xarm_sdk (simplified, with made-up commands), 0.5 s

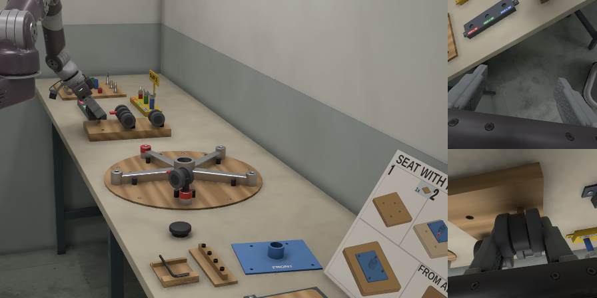R 561 -107 930, 37 -42 -83, 74 67 -1, 51. L 438 248 1070, 46 -50 -73, -88 -22 -41, 94. Base. Camera -1292 -1335 1549, 88 36 -32, 39 -92 4
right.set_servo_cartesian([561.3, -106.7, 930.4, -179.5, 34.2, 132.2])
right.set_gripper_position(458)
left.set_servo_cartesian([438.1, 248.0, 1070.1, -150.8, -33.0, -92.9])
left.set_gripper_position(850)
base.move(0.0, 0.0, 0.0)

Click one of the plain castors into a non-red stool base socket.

right.set_servo_cartesian([535.2, -179.3, 1001.8, -179.9, 34.1, 127.8])
right.set_gripper_position(369)
left.set_servo_cartesian([437.5, 248.0, 1070.3, -150.8, -32.9, -92.9])
base.move(0.1, 0.0, 0.0)
